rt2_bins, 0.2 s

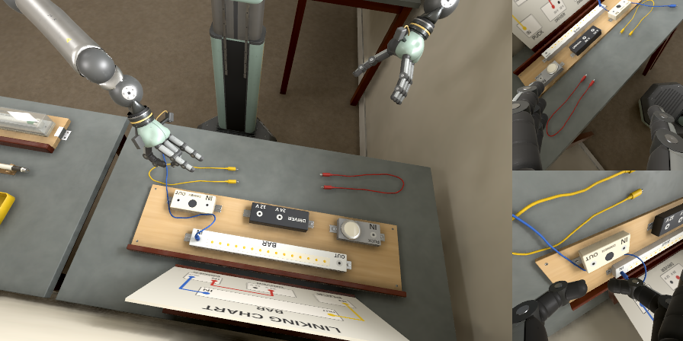R 594 -67 990, 38 40 -83, 7 89 46, 22, tips 0 -21 129, 23 103 129, 0 19 130, -23 101 131. L 300 482 1147, 56 -39 -73, -74 -64 -23, 126, tips 0 76 145, 23 -74 147, 0 -74 147, -23 -74 147. Base. Camera 937 195 1722, -46 -2 -89, -16 99 6

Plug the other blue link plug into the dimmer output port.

0 116 118 130 103 123 189 210 128 128 128 128 128 128 128 128 128 128 128 128 128 128 128 128 128 128 0 128 128 128 128 128 128 128 128 128 128 128 128 128 128 128
